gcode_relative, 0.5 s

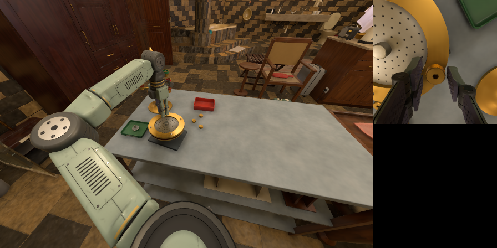R 759 94 122, 0 0 -100, 74 67 0, 33. Base. Head -3 44. Camera 238 -4 524, 72 -4 -69, -5 -100 0

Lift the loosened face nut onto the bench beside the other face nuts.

G91 G1 X0.1 Y0.0 Z-0.5 A0.0 B0.0 C-64.2 S32.7
